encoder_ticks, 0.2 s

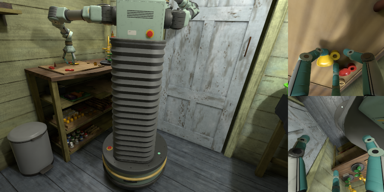R joints 103 27 -49 140 -98 138 161, 239 -137 1171, 0 0 -100, 0 100 0, 142, tips 0 -82 147, 71 41 147, -71 41 147. L joints 85 88 -112 78 -105 74 91, 325 659 832, 0 0 -100, -54 84 0, 46, tips 0 31 147, 27 -15 146, -27 -16 147. Torso joints 384. Base. Camera -997 -95 1117, 92 5 -39, 8 -100 6
3218,2360,1488,3638,935,3623,3885,142,0,-82,147,71,41,147,-71,41,147,3011,3046,775,2936,855,2893,3085,46,0,31,147,27,-15,146,-27,-16,147,384,0,0,2048

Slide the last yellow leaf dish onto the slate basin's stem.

3218,2360,1489,3639,936,3623,3885,142,0,-82,147,71,41,147,-71,41,147,3001,3043,770,2934,864,2873,3092,46,0,31,147,27,-15,147,-27,-15,147,384,0,0,2048
